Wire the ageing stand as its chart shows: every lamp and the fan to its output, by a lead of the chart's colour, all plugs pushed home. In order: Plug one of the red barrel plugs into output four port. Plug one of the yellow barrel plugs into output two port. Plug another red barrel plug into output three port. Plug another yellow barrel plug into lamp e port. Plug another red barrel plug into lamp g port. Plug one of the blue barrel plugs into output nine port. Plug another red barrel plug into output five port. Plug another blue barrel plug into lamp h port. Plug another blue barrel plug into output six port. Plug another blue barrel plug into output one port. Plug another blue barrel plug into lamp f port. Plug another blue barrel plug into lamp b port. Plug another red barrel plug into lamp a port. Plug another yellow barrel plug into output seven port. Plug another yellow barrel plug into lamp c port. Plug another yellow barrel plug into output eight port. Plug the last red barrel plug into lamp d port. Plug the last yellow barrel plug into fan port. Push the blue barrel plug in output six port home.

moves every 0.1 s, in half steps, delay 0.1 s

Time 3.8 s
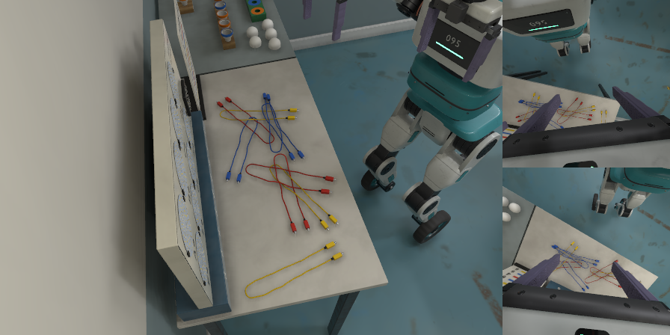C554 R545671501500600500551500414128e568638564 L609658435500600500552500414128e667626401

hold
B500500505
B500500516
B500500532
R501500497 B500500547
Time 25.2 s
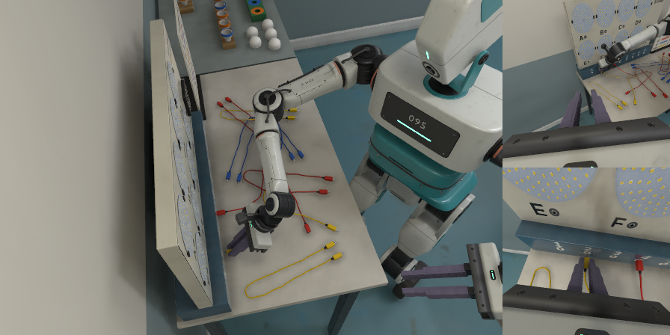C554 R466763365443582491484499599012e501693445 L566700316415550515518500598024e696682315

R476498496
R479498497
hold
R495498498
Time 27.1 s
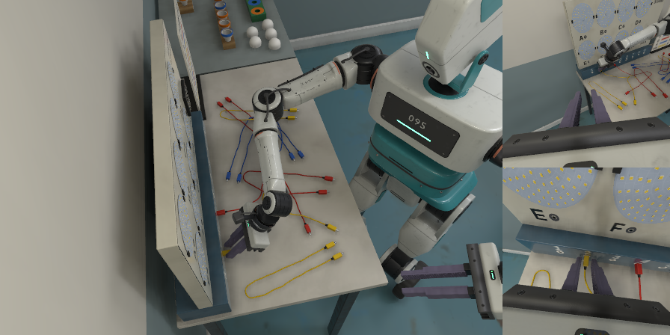C554 R467760365443582489480500598024e500691448 L566700316415550516518500598024e696682315

R561466528501438497500
R561480532502428499500
R557494534502424499500
R556500537501422497500
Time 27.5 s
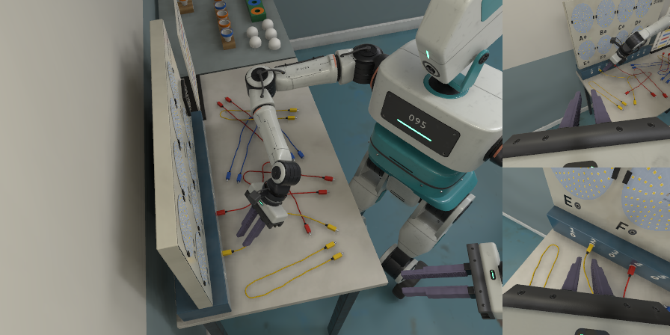C554 R478754371452582468443499582024e496687465 L566700316415550516518500598024e696682315

R558502540501422497500
R560506544501422497500e516486599
R561508546499422498500
R561510546500424500500
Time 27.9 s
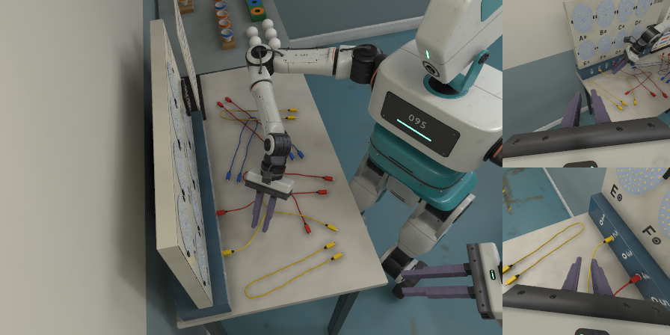C554 R493754381483583446405499530024e499685493 L566700316415550516518500598024e696682315

R560512548500426500500
R561512550499426498500
R559512551501426497500
R559512551502424499500
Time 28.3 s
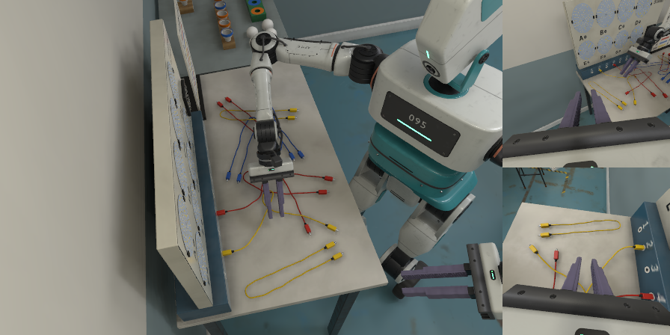C554 R504757391510582444402499481024e502685502 L566700316415550516518500598024e696682315

R559512551499422498500
R557510552499422498500
R554510549500420500500
R550508547502420499500e483504457
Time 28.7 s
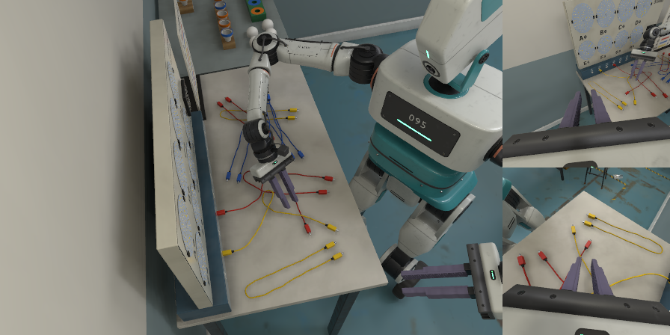C554 R517759402539582459428499430024e503688503 L566700316415550515518500598024e696682315

R550508547501422497500e483500457
R552508550499426498500
R552510550500438500500
R542510539500462500500
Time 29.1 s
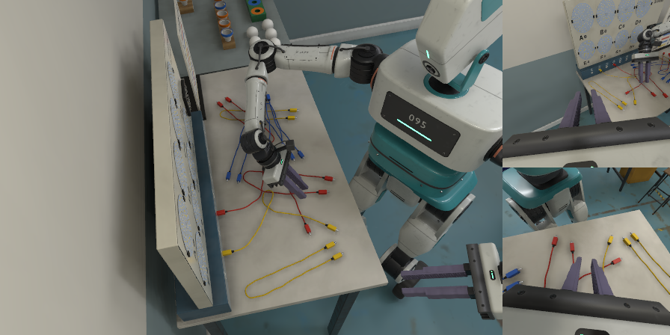C554 R529761414557582490485499401024e499689493 L566700316415550515518500598024e696682315

R529512526502482499500
R512506512
R504502503
hold
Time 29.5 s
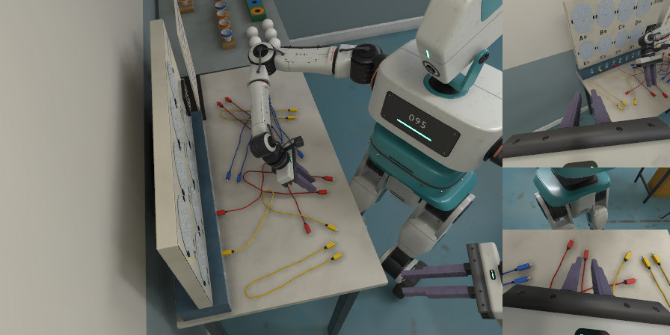C554 R535763419558582498498499400024e500690493 L566700316415550515518500598024e696682315

hold
R513514498
R528530497501498502500
R533536499
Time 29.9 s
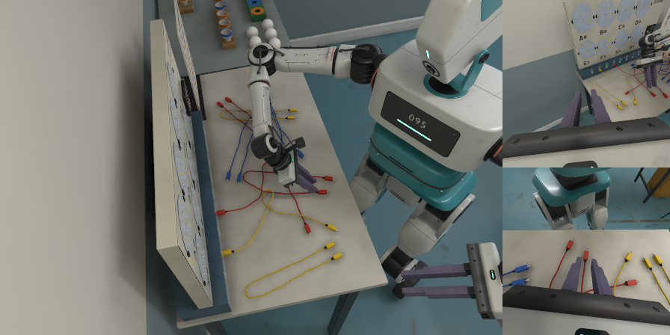C554 R537765419557582498498500400024e500690493 L566700316415550515518500598024e696682315

R531536500
R525528501
R518520500
R508510498
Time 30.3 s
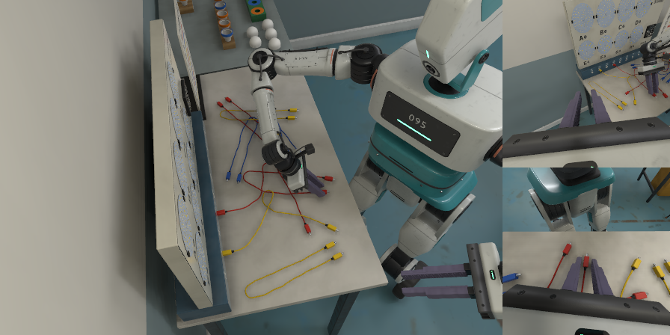C554 R543772419557582499499500400024e499694491 L566700316415550515518500598024e696682315

hold
hold
R500500500500500500476
hold
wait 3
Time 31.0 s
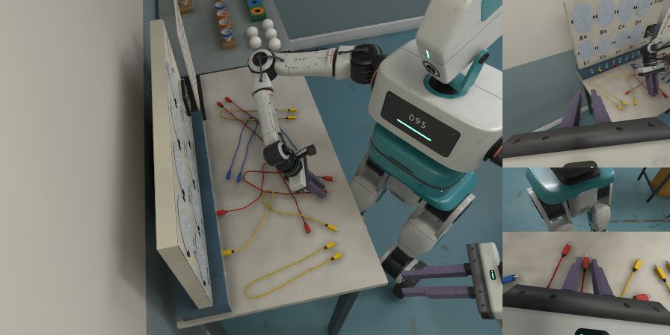C554 R543773419557582499499500400012e499694491 L566700316415550515518500598024e696682315

hold
hold
hold
hold
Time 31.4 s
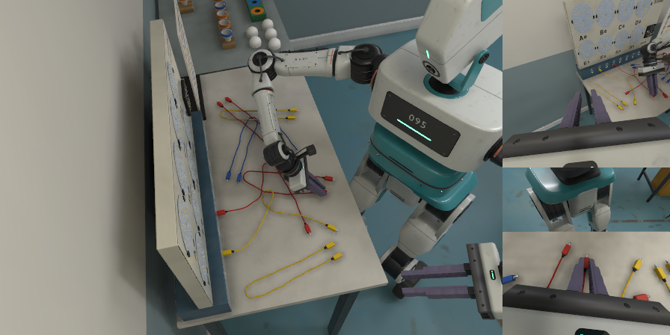C554 R543773419557582499499500400012e499694491 L566700316415550515518500598024e696682315

hold
R496484500500506500500
R487466497500514500500e503476519
R470458488500534500500e510474542
R453460481501556502500e519478562
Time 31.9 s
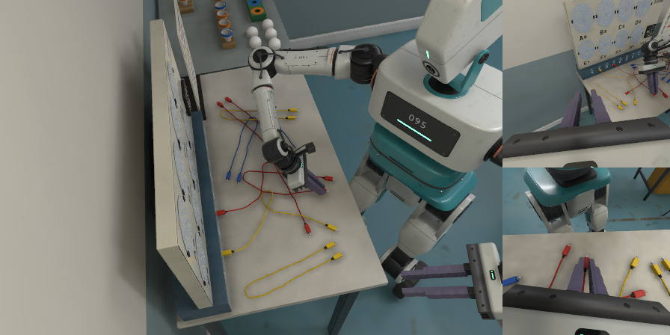C554 R541768418556582494490500400012e500691496 L566700316415550515518500598024e696682315

R445468478501570502500
R444478477501576502500
R443488475500578500500
R439492472500578500500
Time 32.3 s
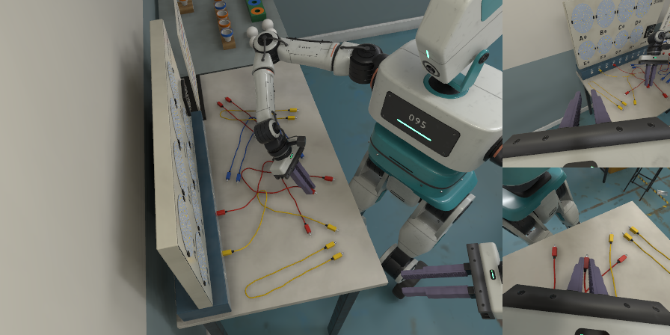C554 R529762413545583467440500420012e506688510 L566700316415550516518500598024e696682315

R437494471501578502500
R436496469501578502500
R435498468500578500500
R435498468500578500500
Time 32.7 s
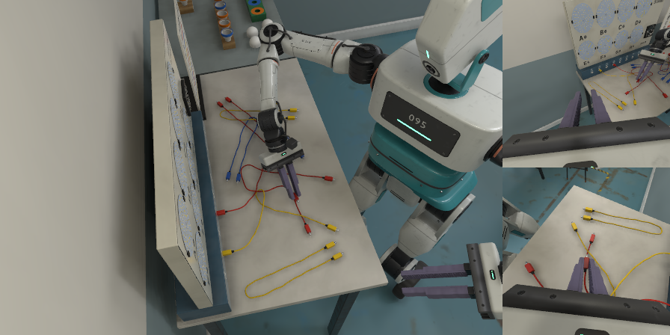C554 R515760407518584448406500467012e509687514 L566700316415550515518500598024e696682315

R435498468500576500500e485494478
R436500465500574500500e476500461
R434500466500576500500e471510445
R434500466498578501500
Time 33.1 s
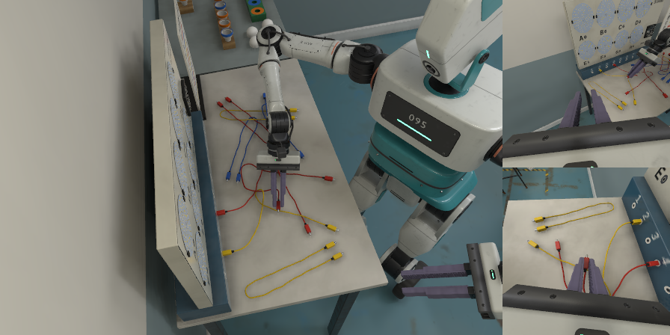C554 R503760400491584446401500516012e506687510 L566700316415550515518500598024e696682315

R434500466499580503500
R435500468499580503500
R435500468499578503500
R436502469499578503500e480514387
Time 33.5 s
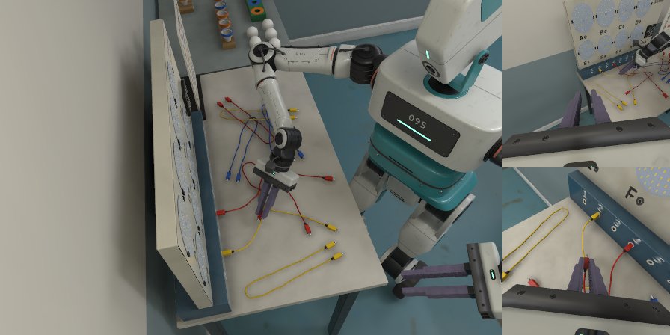C554 R487760391459583462432500574012e498692486 L566700316415550515518500598024e696682315

R429506468499574503500e489510387
R424508468499566503500
R437510477499544503500
R454512487501522502500
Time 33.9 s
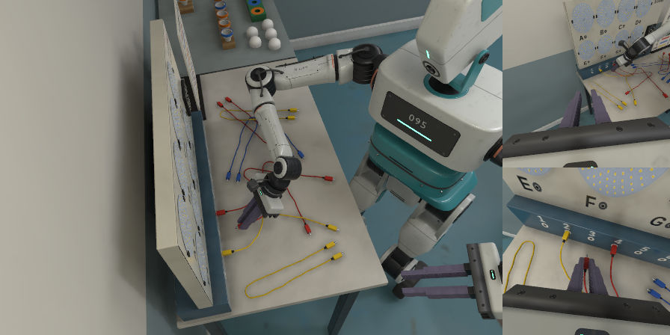C554 R472762384444582487478500598012e497695465 L566700316415550515518500598024e696682315

R473508495
hold
hold
hold
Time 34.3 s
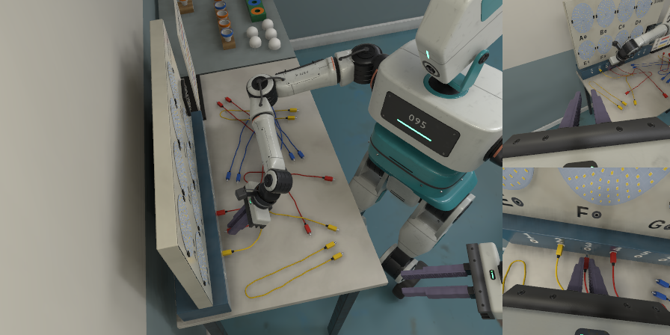C554 R467763383443582491484500599012e498696463 L566700316415550515518500598024e696682315

hold
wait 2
R490500498
R479500495497502499500
R475500495
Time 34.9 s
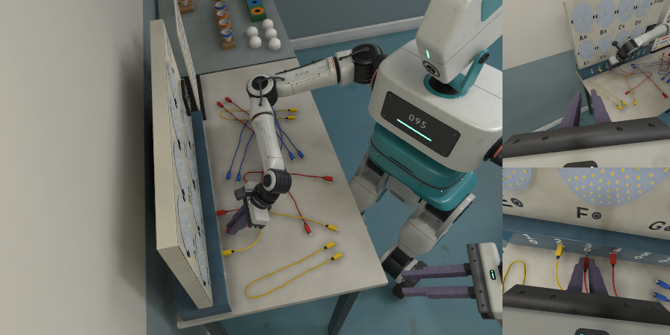C554 R465763383443582491484500599012e498696463 L566700316415550515518500598024e696682315

R475500495
R476500496
R473498495
hold
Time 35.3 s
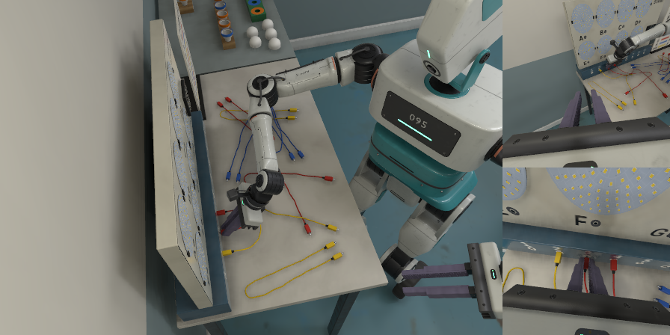C554 R462763382444583491484501599012e498695462 L566699316415550515518500598024e696682315

hold
R496502500
R500502500
R503502501
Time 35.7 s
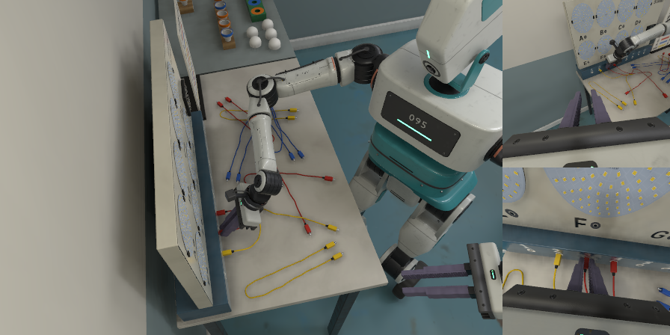C554 R461763382444582490484501599012e498696462 L566700316415550515518500598024e696682315

hold
hold
R502500499502498499514
R502500499502500499512
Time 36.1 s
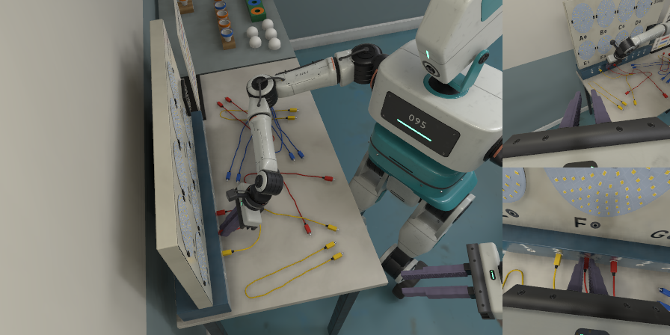C554 R461763382443582490484501599012e498696463 L566700316415550515518500598024e696682315

hold
hold
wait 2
R505494502500498500500
R518482505500496500500
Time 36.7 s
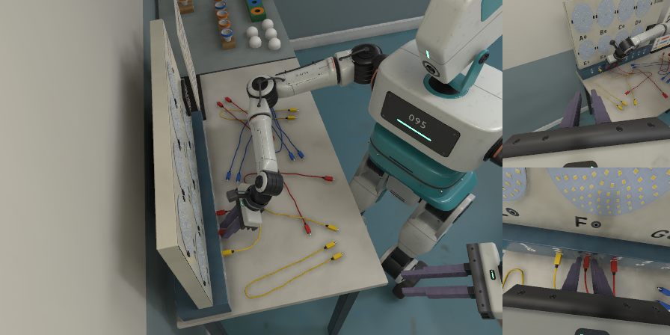C554 R461763382443582491484500599024e498695462 L566700316415550515518500598024e696682315

R537472506500482500500
R555468508500460500500
R565472510500442500500
R566484512500432500500e502478590
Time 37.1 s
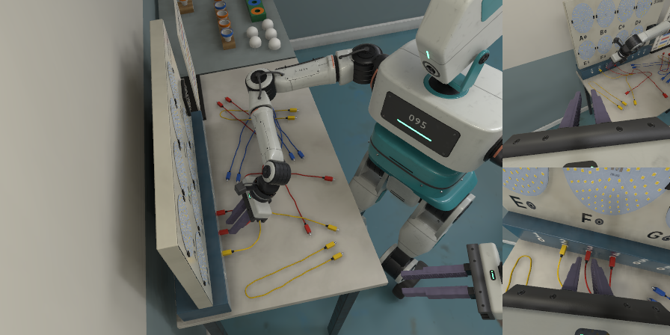C554 R471757383446582479463500593024e497692474 L566700316415550516518500598024e696682315

R567496509500428500500
R571502507499426498500
R575506507499426498500
R577510506499426498500
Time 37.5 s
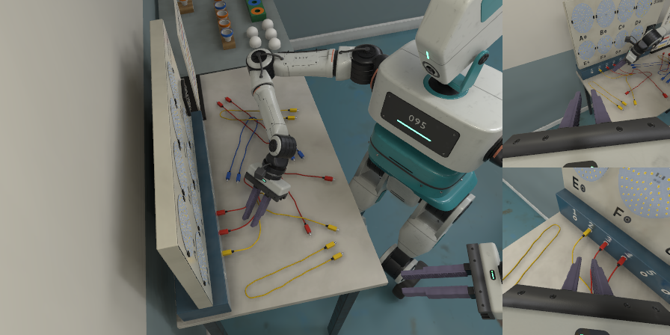C554 R486756386465581454420500560024e499690492 L566700316415550516518500598024e696682315

R579512506499426498500e515488544
R577512506500426500500
R574510506500428500500
R574510506502426499500
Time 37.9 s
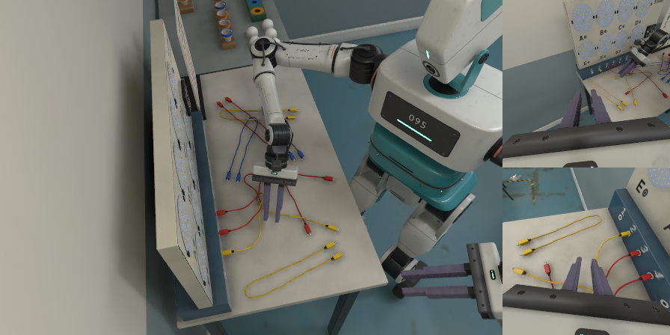C554 R503758387495581442400500509024e502688500 L566700316415550515518500598024e696682315

R573508504502426499500
R570508501500426500500
R566508503500424500500
R564506504500424500500
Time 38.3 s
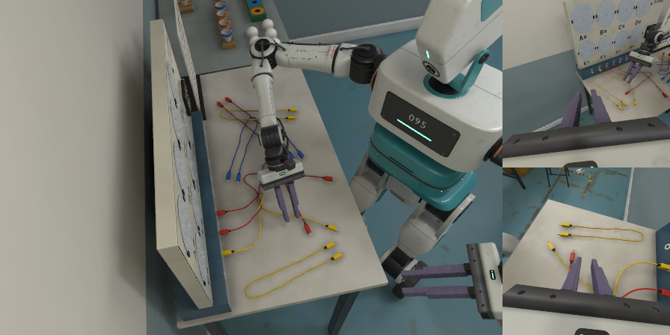C554 R518760388526582449411500455024e500689495 L566700316415550515518500598024e696682315

R566506503500426500500
R568506502500432500500
R563508502502446499500e489506443
R548510503500468500500e495504462
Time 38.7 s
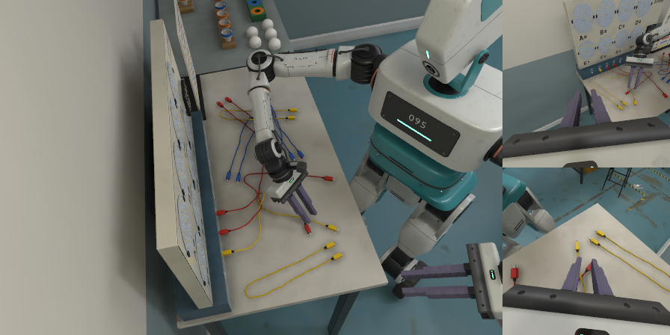C554 R533761389549582469446500416024e497692482 L566700316415550515518500598024e696682315

R530510503500486500500e497500486
Re499500494
hold
R500500500
